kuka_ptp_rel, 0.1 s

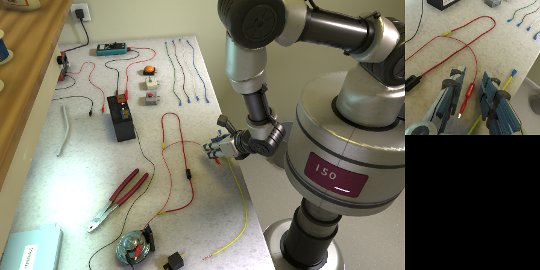R joints 42 66 135 48 -60 21, 181 -357 46, -16 -72 -67, -98 21 0, 33. Torso joints 242. Camera 781 27 751, -60 -43 -68, -58 81 0

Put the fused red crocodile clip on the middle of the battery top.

PTP_REL {A1 0.06, A2 0.94, A3 -0.59, A4 -0.20, A5 -0.25, A6 0.29}
